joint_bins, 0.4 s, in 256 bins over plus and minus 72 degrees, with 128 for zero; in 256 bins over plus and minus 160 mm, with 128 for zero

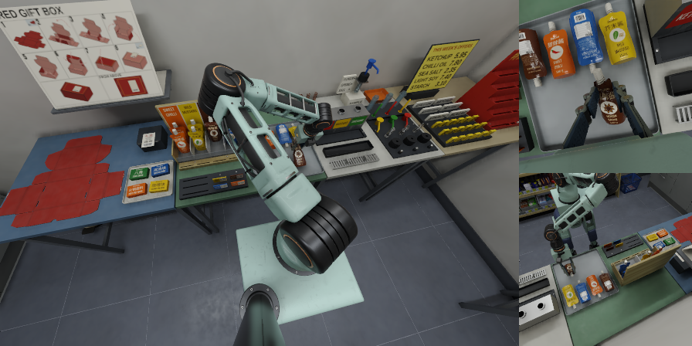R joints -28 73 -68 121 -73 -65 -100, 479 -174 81, 32 1 -95, 3 -100 0, 33. Torso joints 438. Base. Camera -15 121 757, 49 -10 -87, -20 -98 0

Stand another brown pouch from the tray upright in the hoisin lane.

136 129 140 145 182 105 88 60 128 128 128 128
